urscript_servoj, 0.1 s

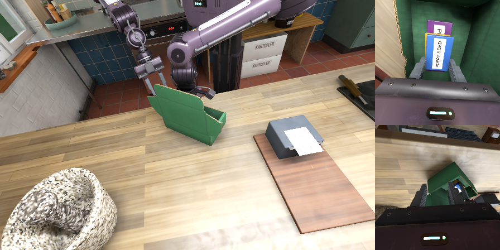R joints 93 53 -104 119 -48 -5 101, 462 -76 116, 23 45 -87, -80 60 10, 46. L joints 96 22 -114 91 -68 5 68, 488 89 44, 0 1 -100, 100 -2 0, 49. Torso joints 813. Base. Camera 874 376 566, -50 -41 -76, -51 85 -13
servoj([1.6260, 0.9232, -1.8206, 2.0753, -0.8460, -0.0847, 1.7656]) # right
rq_move(149) # right
servoj([1.6729, 0.3846, -1.9960, 1.5889, -1.1859, 0.0797, 1.1858]) # left
rq_move(141) # left
set_torso([0.813])
set_base([0.000, 0.000, 0.0000])

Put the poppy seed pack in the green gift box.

servoj([1.6255, 0.9227, -1.8207, 2.0732, -0.8457, -0.0835, 1.7646]) # right
servoj([1.6696, 0.3826, -1.9978, 1.5851, -1.1831, 0.0777, 1.1847]) # left
rq_move(111) # left
set_base([0.000, 0.000, -0.0001])
